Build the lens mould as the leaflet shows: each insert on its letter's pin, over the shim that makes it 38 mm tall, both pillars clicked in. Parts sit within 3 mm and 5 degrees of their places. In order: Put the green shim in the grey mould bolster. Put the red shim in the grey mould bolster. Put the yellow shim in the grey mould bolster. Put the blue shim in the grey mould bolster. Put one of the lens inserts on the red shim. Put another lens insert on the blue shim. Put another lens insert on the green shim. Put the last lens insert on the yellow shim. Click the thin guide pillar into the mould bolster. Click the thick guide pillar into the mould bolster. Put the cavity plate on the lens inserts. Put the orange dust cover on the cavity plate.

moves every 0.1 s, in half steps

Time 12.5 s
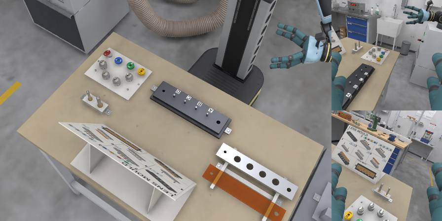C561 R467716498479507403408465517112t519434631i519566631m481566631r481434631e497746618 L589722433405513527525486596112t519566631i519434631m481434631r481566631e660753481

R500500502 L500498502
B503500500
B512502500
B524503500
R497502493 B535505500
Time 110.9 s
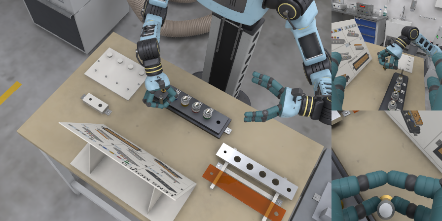C561 R500774403523576439407499464000t519494609i519507609m481512610r481486610e487763507 L563722384405513527525486596112t519566631i519434631m481434631r481566631e635754433

R632488486500488498500
R632492486500488498500
R632496486500488498500e545492467
R629500484500490500500e528486464
R629510484500488500500e513480461
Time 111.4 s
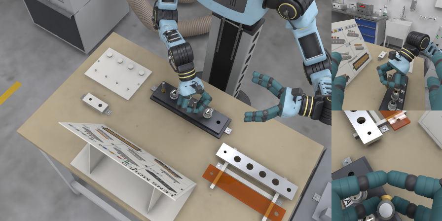C561 R530773398528576441410499456000t519494609i519507609m481512610r481486610e498762500 L564722385405513527525486596112t519566631i519434631m481434631r481566631e635754433

R625522485500488498500e500476457
R612540487500490498500e499476462
R592556491500492498500e496480468
R558560495e499488482
R527554501e499498496
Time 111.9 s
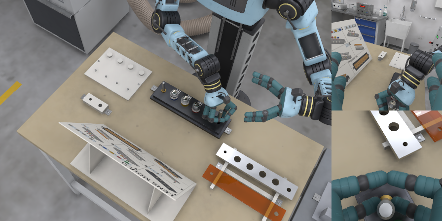C561 R551783395532576443413499451000t519494609i519507609m481512610r481486610e498757492 L564722384405513527525486596112t519566631i519434631m481434631r481566631e634754433

R507534503
hold
hold
hold
hold
R499500504
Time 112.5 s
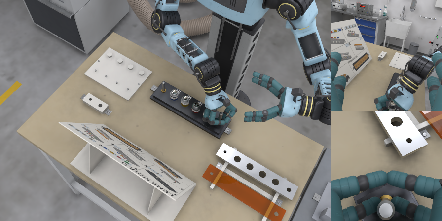C561 R552787395532576443413500450000t519494609i519507609m481512610r481486610e498757493 L564722384405513527525486596112t519566631i519434631m481434631r481566631e634754433

R499504504498500502500
R499506504
R499510504
R499510504
R498512502
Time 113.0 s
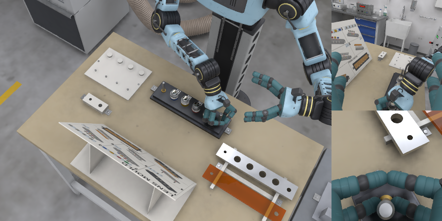C561 R552789395532576443413499450000t519494609i519507609m481512610r481486610e498758493 L563722384405513527525486596112t519566631i519434631m481434631r481566631e634754433

R498510502
R498510502
R501510504
R501510504
R498514502
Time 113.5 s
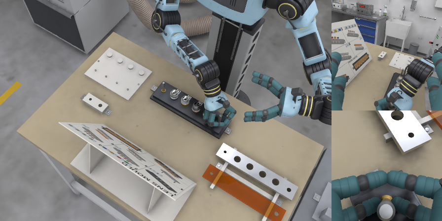C561 R552791395532575443413499450000t519494609i519507609m481512609r481487609e499758494 L563722385405513527525486596112t519566631i519434631m481434631r481566631e634754433

R498516502
R498520502r500503499
R499524504
hold
R498500502
hold
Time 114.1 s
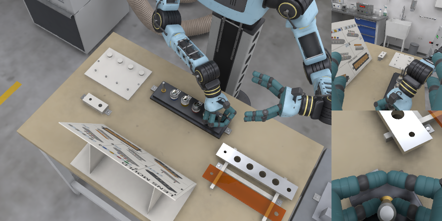C561 R552792395531576443413499450000t519494609i519507609m481512608r481487608e499758493 L564722385405513527525486596112t519566631i519434631m481434631r481566631e634754433

hold
hold
hold
hold
R499496504
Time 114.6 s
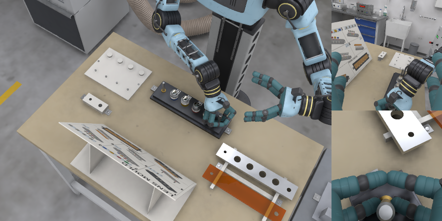C561 R552792395532576443413499450000t519494609i519507609m481512609r481486609e499758494 L563722385405513527525486596112t519566631i519434631m481434631r481566631e634754433

R499492504
hold
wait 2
Rt500499500i500500499m500497498r500503498
Rt500494500i500505500m500501498r500500498
Rt500489500i500510500m500506499r500496499
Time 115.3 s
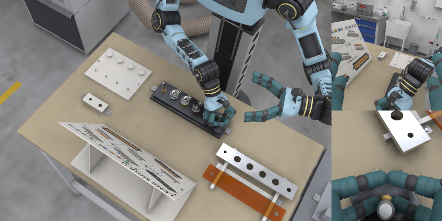C561 R552791395532576443413499450000t519492609i519508608m481512610r481485610e499758494 L563722384405513527525486596112t519566631i519434631m481434631r481566631e634754433

Rt500488500i500512501m500507499r500495499
Rm500507500
Ri500505500m500504500
hold
hold
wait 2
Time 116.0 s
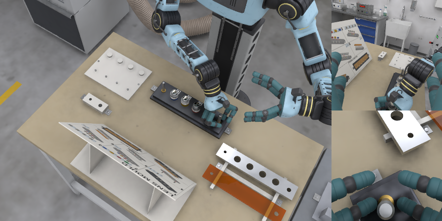C561 R552791395532576443413499450024t519480609i519520609m481520609r481480609e499758494 L563722384405513527525486596112t519566631i519434631m481434631r481566631e634754433

R500478502 Lt500488500i500512500m500512500r500488500
R499456504t500495501i500506501m500505501r500494501
R495428505t500493502i500507502m500506502r500493502 Lt500489500i500511500m500511500r500489500
R483414509 Lt500489499i500511499m500511499r500489499
R455414523500504498500t500497501 Lt500489500i500511500m500511500r500489500
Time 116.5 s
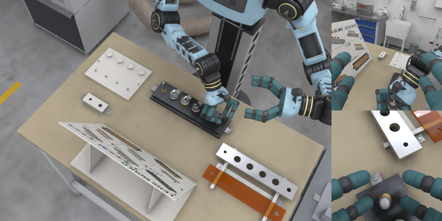C561 R551780395532576443413499450035t519474611i519525610m481525611r481475610e497757492 L564722384405513527525486596088t519552631i519447631m481447631r481553631e634754433

R426426538500506498500m500502500e449502520 Lt500489500i500511500m500511500r500489500
R403440549498508498500e434508537 Lt500496500i500505500m500505500r500495500
R392452553498508498500 Lt500487499i500519499m500519499r500481499
R388464555498508498500 Lt500497500i500505500m500505500r500495500
R388470555498508498500 Lt500486498i500521497m500521497r500479497
